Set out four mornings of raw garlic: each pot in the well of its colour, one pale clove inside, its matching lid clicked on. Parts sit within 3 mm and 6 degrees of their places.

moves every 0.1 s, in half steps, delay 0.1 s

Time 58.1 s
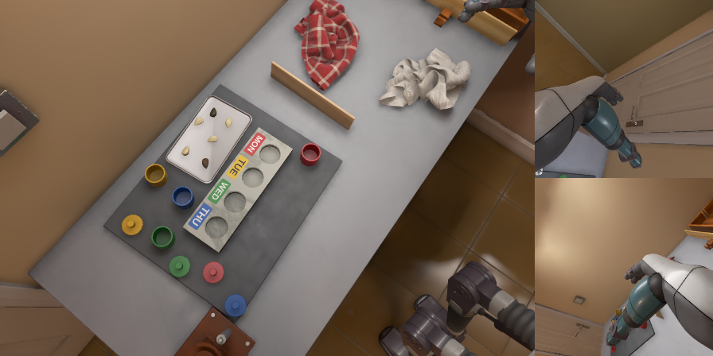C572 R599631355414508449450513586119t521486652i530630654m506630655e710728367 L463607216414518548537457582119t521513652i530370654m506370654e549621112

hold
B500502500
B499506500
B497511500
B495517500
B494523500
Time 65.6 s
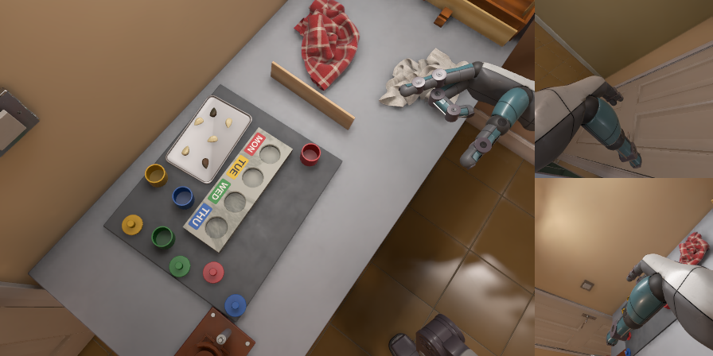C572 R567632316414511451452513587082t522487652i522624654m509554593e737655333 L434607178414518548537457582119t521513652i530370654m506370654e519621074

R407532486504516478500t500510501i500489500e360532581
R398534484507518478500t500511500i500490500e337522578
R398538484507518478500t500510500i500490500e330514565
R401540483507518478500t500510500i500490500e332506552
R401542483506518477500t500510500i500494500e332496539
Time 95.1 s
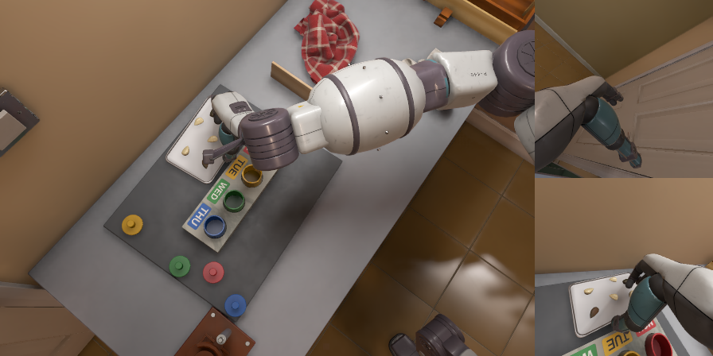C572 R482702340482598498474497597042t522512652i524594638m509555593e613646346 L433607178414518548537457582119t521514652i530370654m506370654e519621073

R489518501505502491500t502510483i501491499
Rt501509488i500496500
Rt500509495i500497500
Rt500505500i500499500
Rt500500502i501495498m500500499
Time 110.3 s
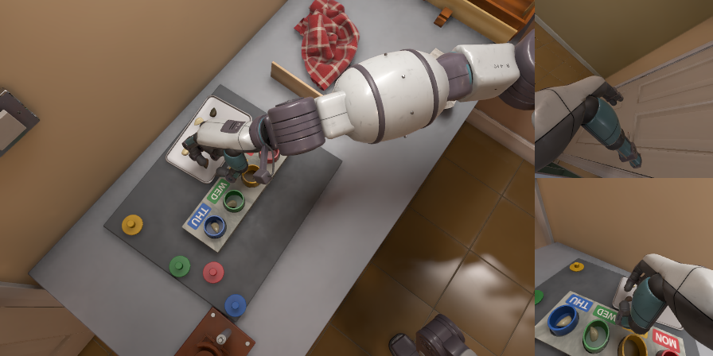C572 R477699321479595477414493550012t524536633i526582635m509554592e624648351 L433607178414518548537457582119t521514652i530370654m506370654e519621073

R465510541511468496500e467500487
R465510541512466494500
R465510538512466494500
R466514540512468494500
R468514538512468494500
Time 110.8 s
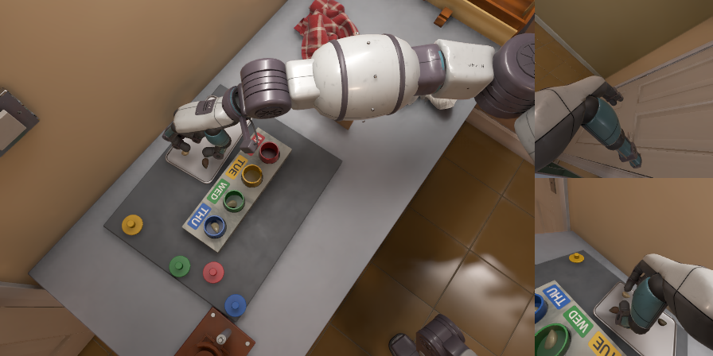C572 R469702332490598481402494521012t524536633i526582635m509554592e615649347 L433607178414518548537457582119t521514652i530370654m506370654e519621073

R473520532512470494500
R477522523511474496500
R487514513
hold
R502498501502500501500
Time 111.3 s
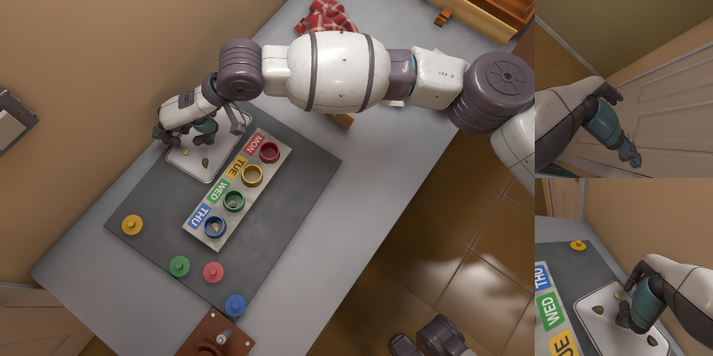C572 R463707338497599487400498501012t524536633i526582635m509554592e604655341 L433607178414518548537457582119t521514652i530370654m506370654e519621073

hold
hold
R497508485513500500500e502480501
R497518472523502500500e502470501
R498526470520502500500e500480500
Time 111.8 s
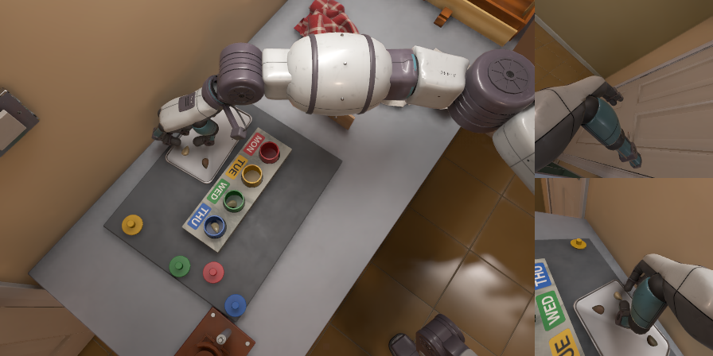C572 R463708337497600493400497501012t524536633i526582635m509554592e604653341 L433607178414518548537457582119t521514652i530370654m506370654e519621073

R498530483e498498499
R499524494503500500500e498506499
hold
hold
Rt500499501
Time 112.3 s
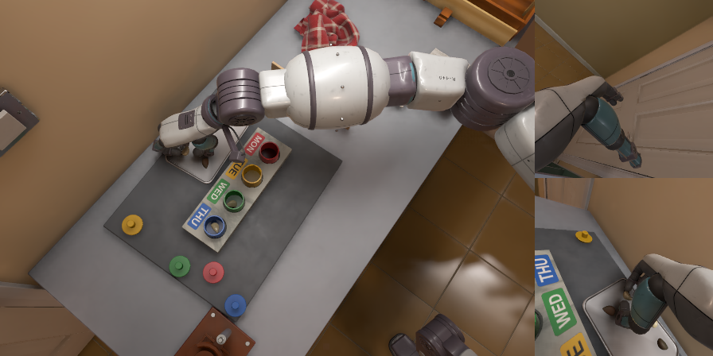C572 R463712334497600500400497502012t524536633i526581635m509554592e604651341 L433607178414518548537457582119t521514652i530370654m506370654e519621073

Rt500501501i500499501
Rt500504501i500496501
R497504500t500504500i500495500
R497504500i500495500
Ri500495500
Rt500502500i500495500
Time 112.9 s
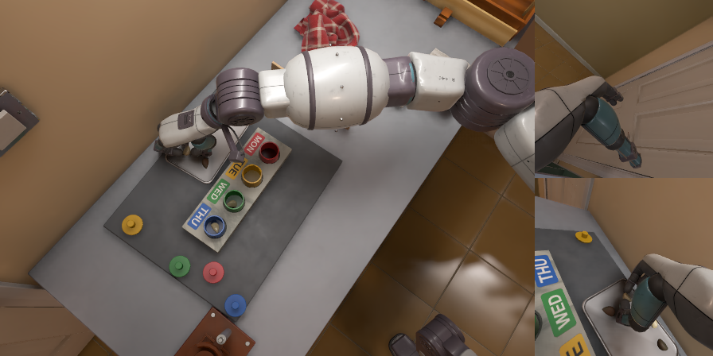C572 R463712334497600500400497502005t524540633i526576635m509554592e603652341 L433607178414518548537457582119t521514652i530370654m506370654e519621073

Rt500502500i500496500
Rt500503500i500496500
Rt500500499i500499500
Rt501502499i501498499m500500497
Rm500499496
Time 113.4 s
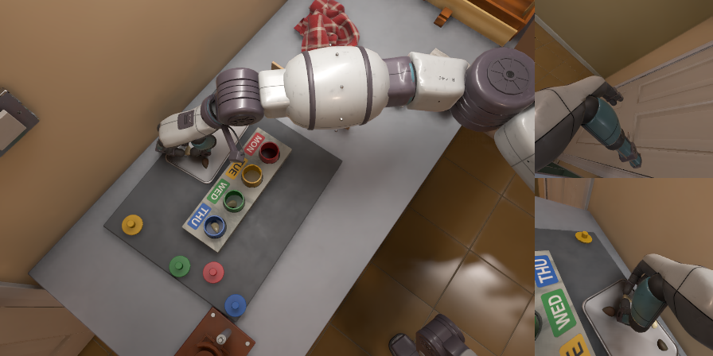C572 R463712334497600500400497502002t524541633i527572635m509554592e603652341 L433607178414518548537457582119t521514652i530370654m506370654e519621073

R500500500500502500500t501504499i501497499m500500496
R503484500495512503500i500497499m500500496
R503464500489522507500m500500496
R510448497487530510500t500502499i500498499m500500496
R517448495485534509500e530464516
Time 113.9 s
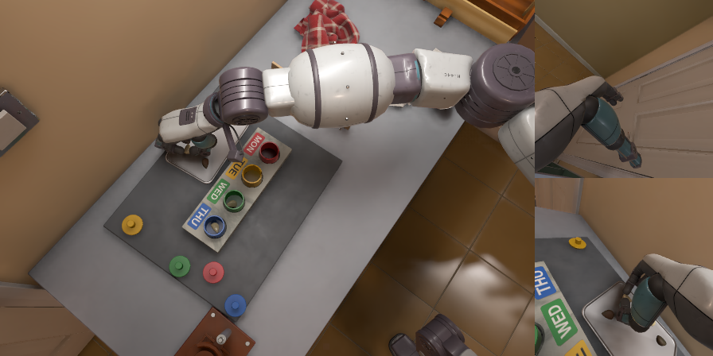C572 R463708334493600496401494512001t524542633i527572635m509554585e605650342 L433607178414518548537457582119t521514652i530370654m506370654e519621073

R527452491485536509500t500503499i500497499m500501498
R535462487485536509500m500501498
R544472483485534509500t501503499m500501498
R549482483485534509500i501496499
R553490481485534509500m500500499
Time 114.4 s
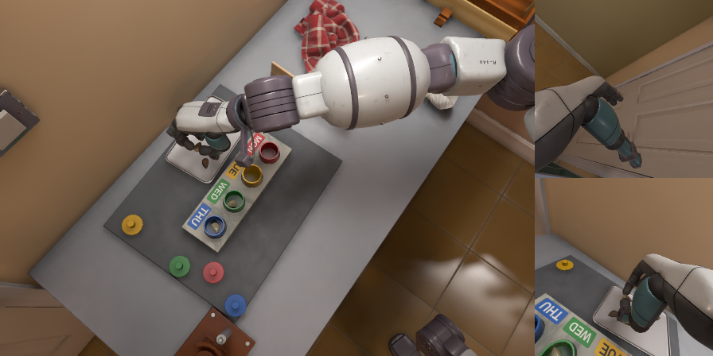C572 R471697330482598487410489543001t524542633i527571635m509555582e616643347 L433607178414518549538457582119t521514652i530370654m506370654e520621073

R553496478484534510500
R553500478484534508500e548506517
R554502479484536508500e540510514
R554500479484536508500e539512512
R553502478484534508500e537518511
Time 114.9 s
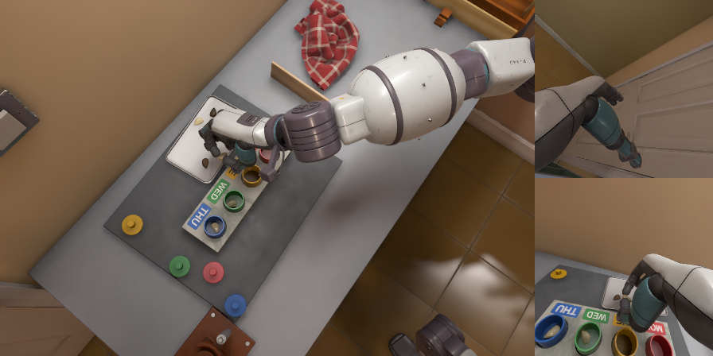C572 R484696325468593482430490570001t524542633i527571636m509555581e629645352 L433607178414518549538457582119t521514652i530370654m506370654e520621073

R552500480485534509500e529516508
R552504480487534507500e525518507
R547510479487532507500e519522505
R539514482488528506500e515522504
R523510490492518504500
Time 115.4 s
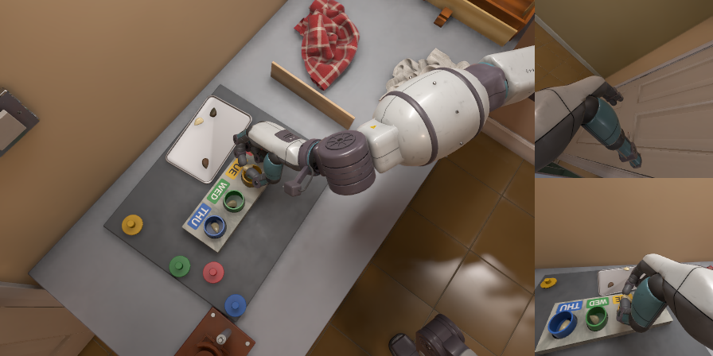C572 R497697320455587482454494589001t524542633i527571636m509555581e638650355 L433607178414518549537457582119t521514652i530370654m506370654e519621073

hold
Ri500497498
Rt501502500i500498499m500500501
R500502500
R501510498500500497500t500501500i500499500
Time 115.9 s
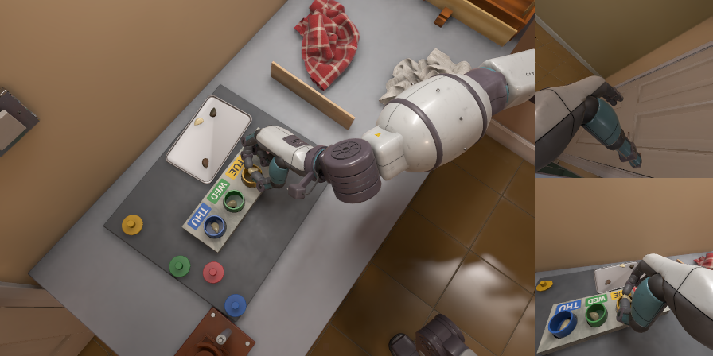C572 R499698319453586482459496591002t524541633i527571636m509555582e639652355 L433607178414518548537457582119t521514652i530370654m506370654e519621073

R502516497t500500499i501500500m500500499
R500514497t500499499i500501500m500500499
hold
Rt500499500i500501500
Rt500497500i500503499
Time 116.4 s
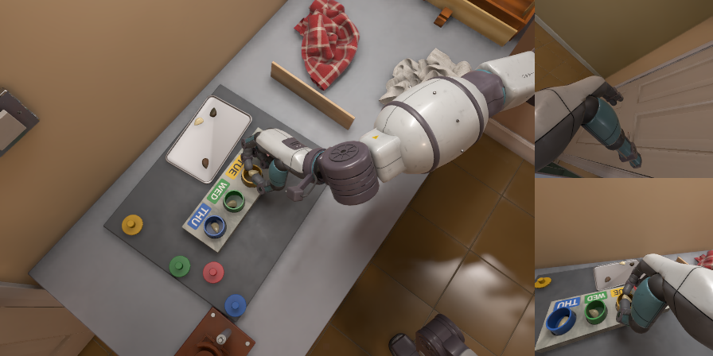C572 R499700318454587482459497591004t524540633i527572636m509555581e638653355 L433607178414518548537457582119t521514652i530370654m506370654e519621073

Rt500494500i499508499m500499504
Rm500500507
Rt500498500m500500508
Rt500501500m500500507
hold
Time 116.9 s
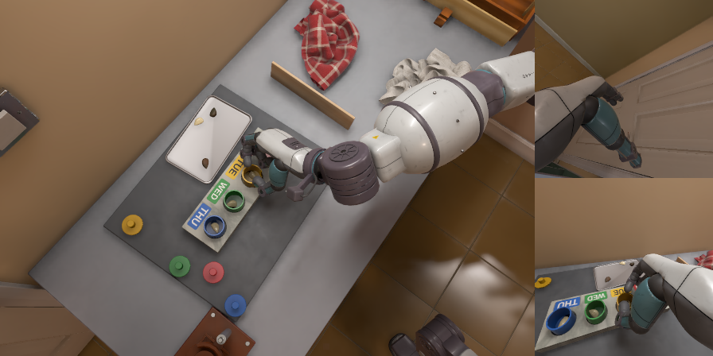C572 R499700318454587482459497591012t524535633i526580635m509555589e638653355 L433607178414518548537457582119t521514652i530370654m506370654e519621073

Rm500500503
hold
hold
hold
R486492515502504494500t500498500i499502500
R471486533503512487500e457468489
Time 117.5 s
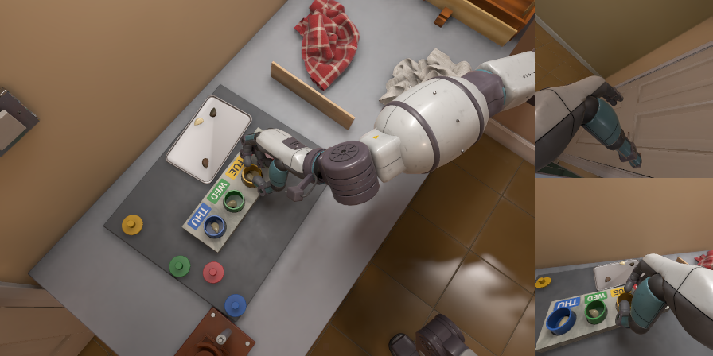C572 R499700318454587482459497591011t524536633i526580635m509554593e638653355 L433607178414518548537457582119t521514652i530370654m506370654e519621073

R450490555506518479500e429462480
R436504569507522475500t500499501i500501500e411468471
R428514576508524473500e397478463
R428518578508526473500e397482457
R428520578509526472500e391486448
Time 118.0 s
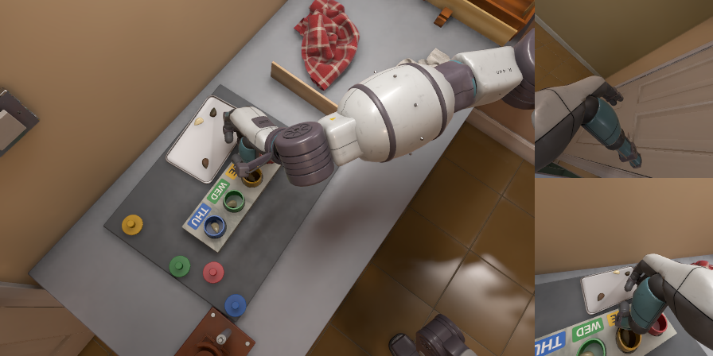C572 R487700333468594492473499596014t524534633i526583635m509554593e621646349 L433607178414518548537457582119t521514652i530370654m506370654e519621073

R431518575510524475500e389488441
R446524559509520479500e408496446
R462526542507516485500
R481518524505508491500
hold
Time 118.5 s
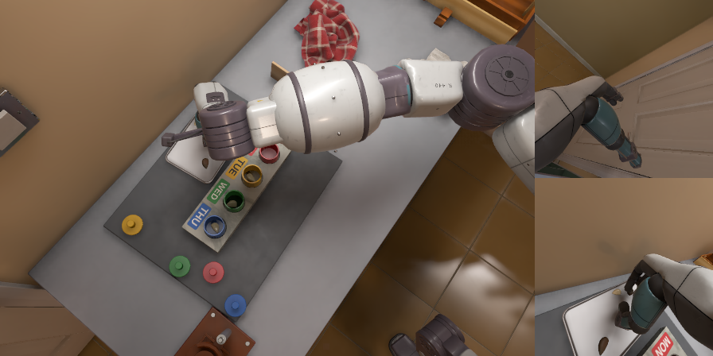C572 R472705349487599501491498600014t524534633i526583635m509554593e597645336 L433607178414518548537457582119t521514652i530370654m506370654e519621073

hold
hold
R492502504511502496500
R485506509519502489500
R482510506521502486500
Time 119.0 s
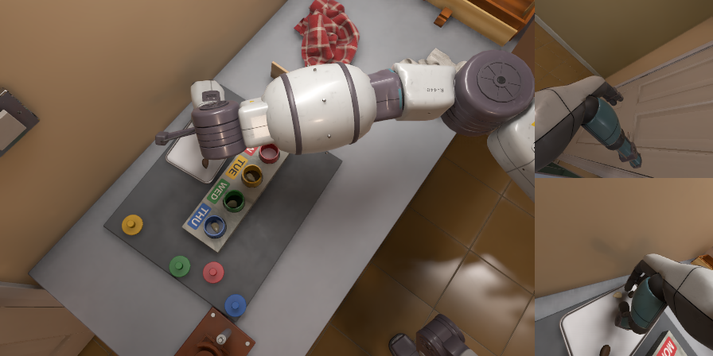C572 R472706351490599504493495600015t524534633i526583635m509554593e594645334 L434607178414518548537457582119t521514652i530370654m506370654e519621073

R487514507520502488500
R491520505513502493500
R496524502
R500518503
hold
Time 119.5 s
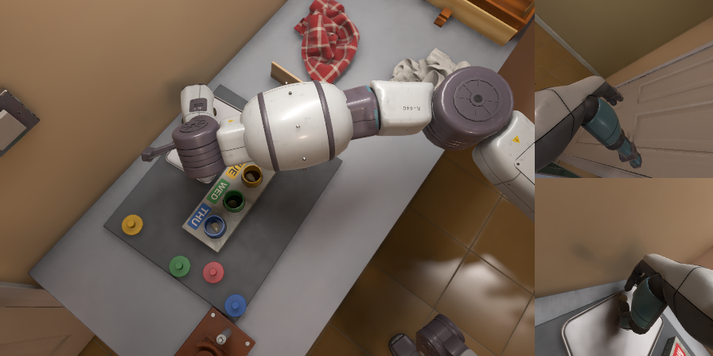C572 R469710353498599517493483598015t524534633i526583635m509554593e586646328 L433607178414518548537457582119t521514652i530370654m506370654e519621073

hold
hold
R499502502t500501500i500498500
Rt500505500i500495500
R499502502
Ri500495500
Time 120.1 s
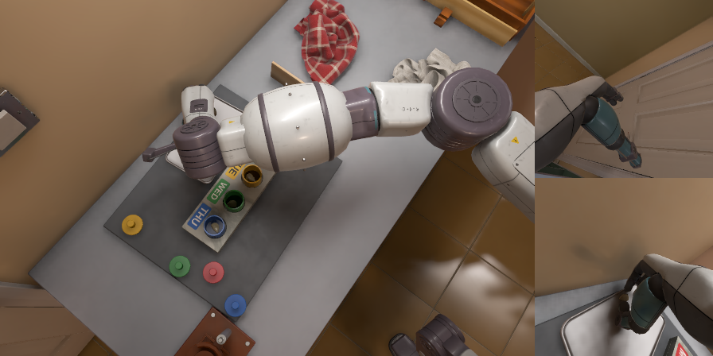C572 R469711353498599517493483598012t524536633i526581635m509554593e586647328 L433607178414518548537457582119t521514652i530370654m506370654e519621073

Ri500495500
Ri500495500
Rt500501500i500495500
Rt500503500i500495500
Rt500504500i500495500
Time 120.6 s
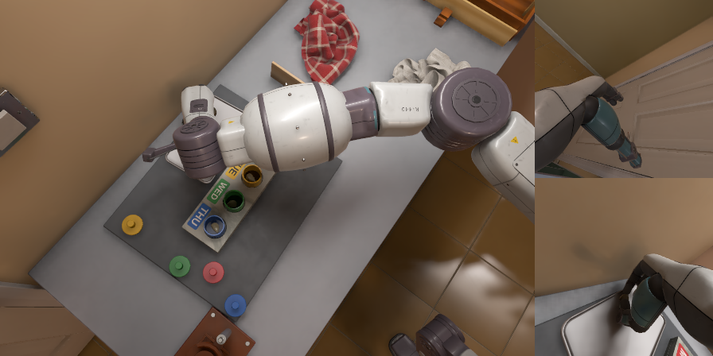C572 R469711354498599517493483598004t524540633i527573635m509554593e586647328 L433607178414518548537457582119t521514652i530370654m506370654e519621073

Rt501500500i500499499
R503498500t501502499i501498498m500500498
R511484496498496506500t501503498i501497498m500499496e521486519
R523468490494492511500t500504499i501496499e547476537
R550462481491488518500m500500496e586476562
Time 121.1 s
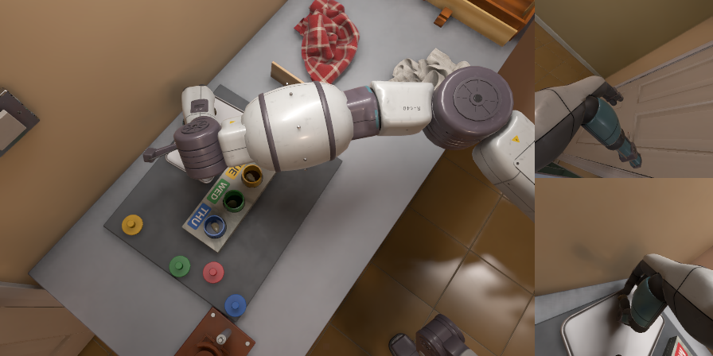C572 R469710353497599517492483598001t525541633i528570635m509554591e587646329 L433607178414518548537457582119t521514652i530370654m506370654e519621073

R573466468487484523500m500500496e613486576
R585472463486482527500t500504498i500496498m500500496e628494577
R588476459485482529500m500500496e629504568
R588480459483482528500m500500496e630510558
R588482459485482526500
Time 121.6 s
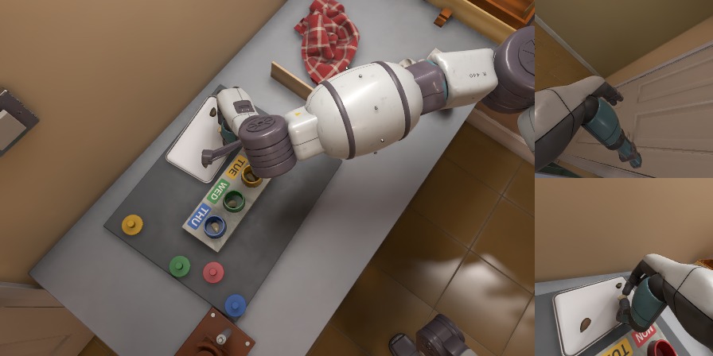C572 R486702345475597506482489598000t524541634i527570635m509554584e615642347 L433607178414518549538457582119t521514652i530370654m506370654e520621073

R588482459485482526500m500501498
R584486461485484526500e627526533
R569494467487486520500
R550502475489488514500
R525504487494494508500
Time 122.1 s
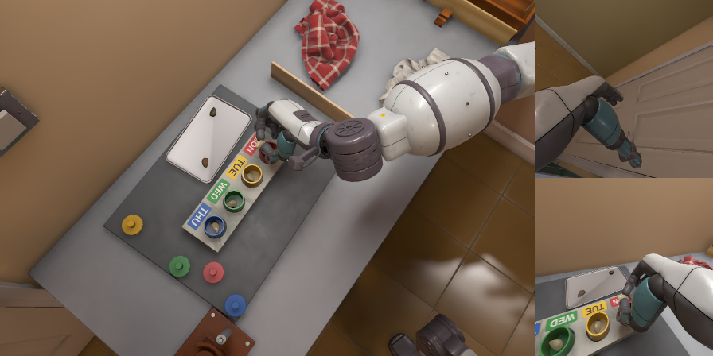C572 R506698334454588491470494595001t524541633i527570635m509555581e645648356 L434607178414518549538457582119t521514652i530370654m506370654e520621073

R508504496
hold
hold
R500508503497498500500t500503499i500497499
R501514506t500501500i500499500
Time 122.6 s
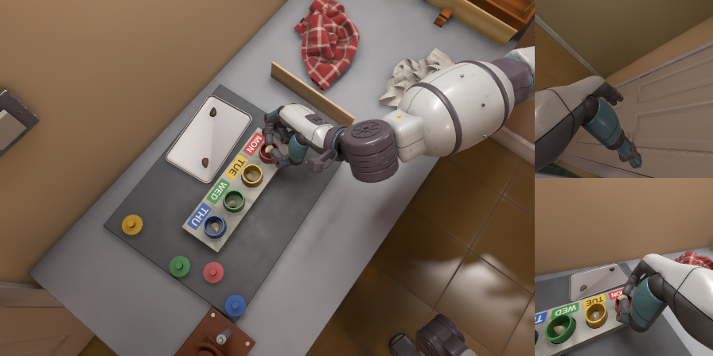C572 R509698332451587488468495595001t524541633i527570635m509555581e651650357 L433607178414518548537457582119t521514652i530370654m506370654e519621073

R501514506498498499500t500499500i500501500
R500506503498500499500
R500500500t500499500i500502500
Rt500497500i499505500m500500503
Rt500495500i499508500m500499507
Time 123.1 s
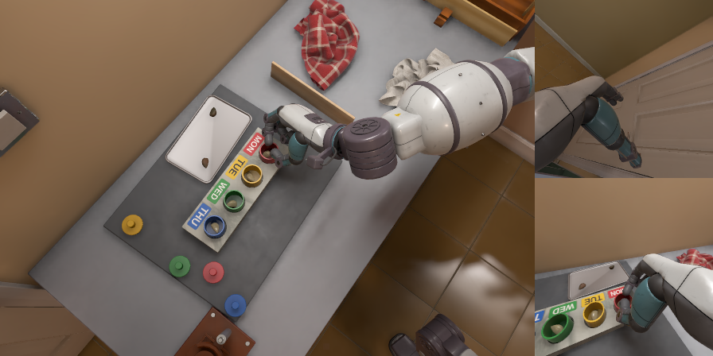C572 R509700333452586486467497594003t524540634i527571635m509555581e651651357 L433607178414518548537457582119t521514652i530370654m506370654e519621073

Ri499507500m500500507
Rt500498500m500500507
Rt500501500m500500505
Rt500501500
hold
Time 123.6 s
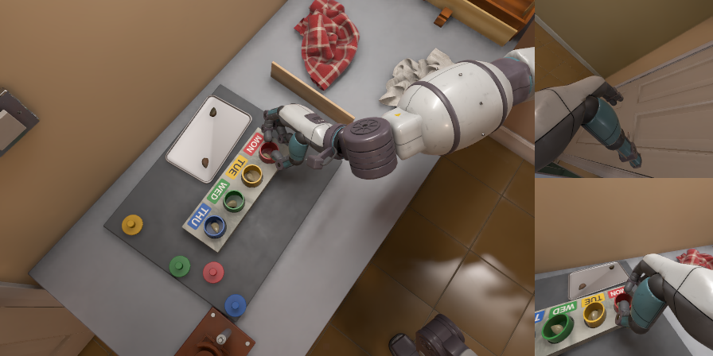C572 R509700333452586486467497594011t524536634i526579636m509554591e651651357 L433607178414518548537457582119t521514652i530370654m506370654e519621073

Rm500500501
R498498493500498500500t500498500i500502500
R494488475500494500500t500497500i500503500e493488499
R490482449500490500500e481484498
R486486418499484502500e472490496
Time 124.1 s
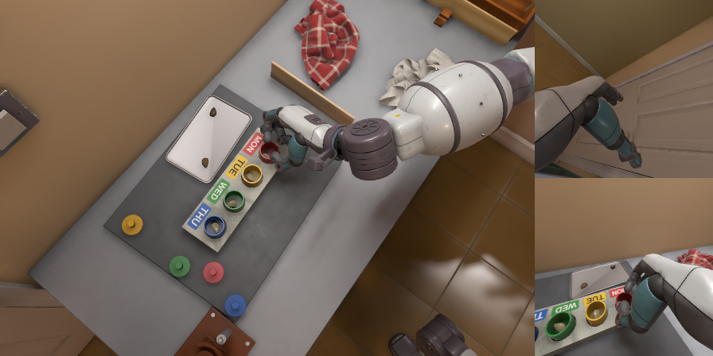C572 R508699331452586485465497594012t524535633i526581636m509554593e651651357 L433607178414518548537457582119t521514652i530370654m506370654e519621073

R482496397499480502500e459502494
R480502390499480502500e451506492
R478506389499480502500e451508492
R480506390499478502500e446508488
R480506390498478503500e443508486
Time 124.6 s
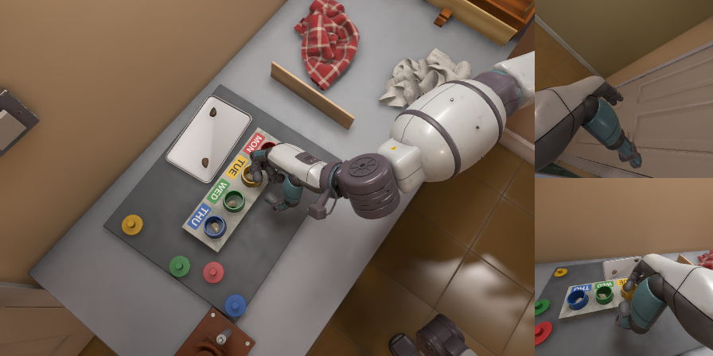C572 R504698306454586477451497587014t524534634i526582636m509554593e640650355 L433607178414518548537457582119t521514652i530370654m506370654e519621073

R481510388498478503500e440510483
R479506387498478503500e439508480
R480506390499480502500e436510478
R480506390499480502500e433512475
R481508388497480500500e431514474
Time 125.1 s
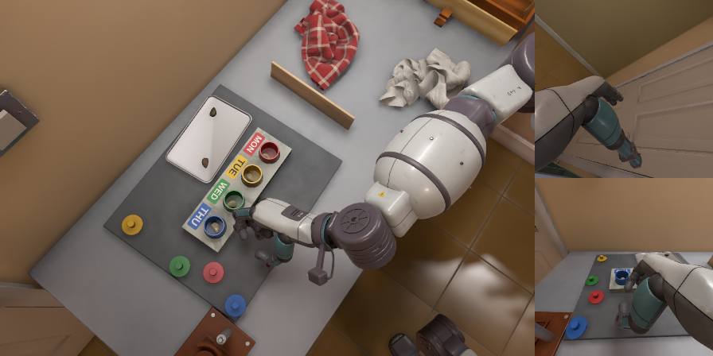C572 R499700277458585468436497576014t524534634i526582636m509554593e625652351 L433607178414518548537457582119t521514652i530370654m506370654e519621073

R480510396496480502500e437512473
R484516416499482502500
R490518444499488502500
R495512473499494502500
hold
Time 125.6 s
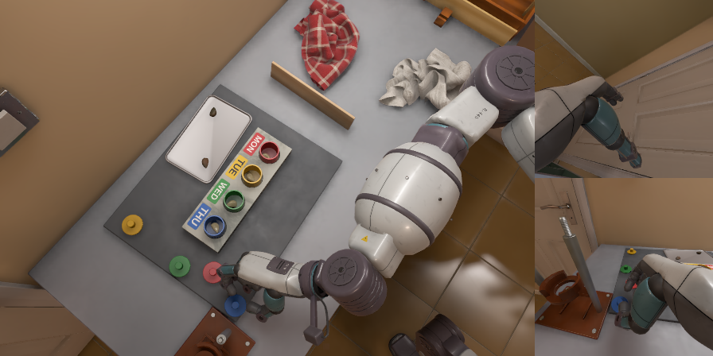C572 R494703253463584461425497566014t524534634i526582636m509554593e610656345 L433607178414518548537457582119t521514652i530370654m506370654e519621074

R502500501
hold
R498504499t500503500i500497500
R487516495t500505500i500495500
R482528491i500495500
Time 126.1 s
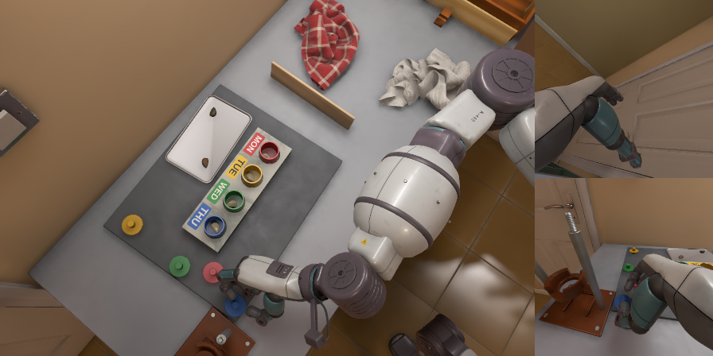C572 R494704252462584460424497565013t524535634i526582636m509554593e610657344 L433607178414518548537457582119t521514652i530370654m506370654e519621073

R487536495i501495500e486518489
R494534498i501495500
R500520500t500501500i501495500
Rt500503500i500500499
Rt499503500i499501499
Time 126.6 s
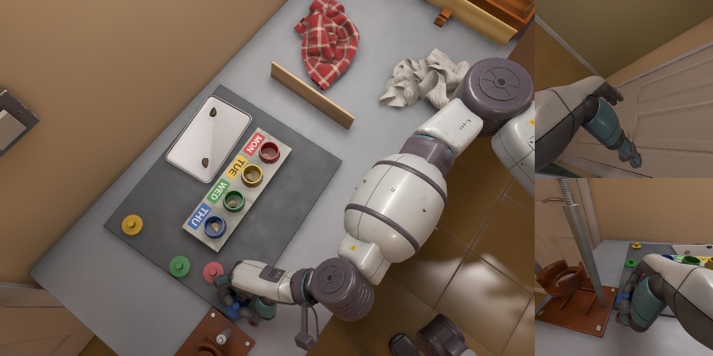C572 R492710251462584460424497565004t525540633i527574636m509554593e607661343 L433607178414518548537457582119t521514652i530370654m506370654e519621073

Rt499504500
Rt499499500i500499500
Rt499502499i501495498m500500498
R496500505500502500500t500506497i502491496m500499496
R494484518501506498500t500509496i502490495
